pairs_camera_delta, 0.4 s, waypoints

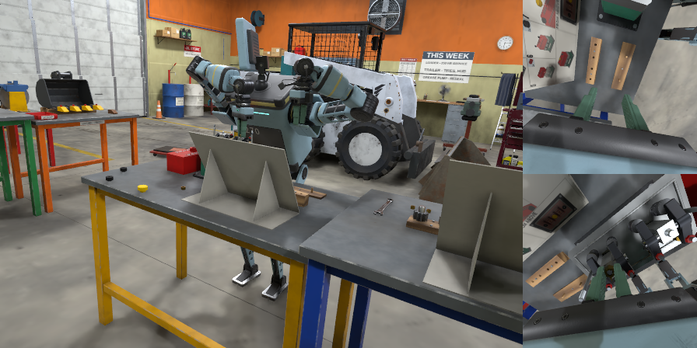R -88 -179 1581, -6 96 27, -56 -25 79, 16. L 152 -214 1420, -5 96 27, 55 -20 81, 46. Base. Camera 1269, 6 -96 -27

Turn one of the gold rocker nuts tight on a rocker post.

R: position x=-2 y=+0 z=+2 rotation rx=+0.0 ry=+5.5 rz=+1.6 grip=-16 | L: position x=-1 y=+0 z=+0
